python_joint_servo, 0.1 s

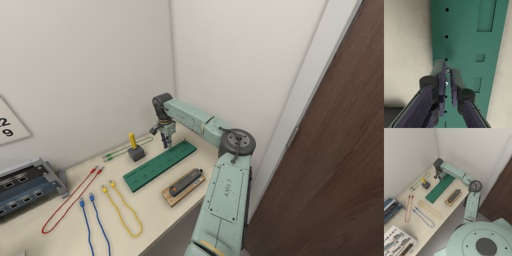R joints 47 97 -87 79 -84 94 -85, 816 -77 69, 0 0 -100, -89 -46 0, 5. Torso joints 619. Base. Camera 240 -26 566, 79 -25 -57, -30 -95 0
arm.servo_j([0.828, 1.689, -1.510, 1.384, -1.467, 1.648, -1.479])
arm.gripper.move(0.005)
torso.move(0.619)
base.move(0.000, 0.000, 0.000)

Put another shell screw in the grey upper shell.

arm.servo_j([0.899, 1.724, -1.460, 1.513, -1.425, 1.684, -1.568])
arm.gripper.move(0.000)
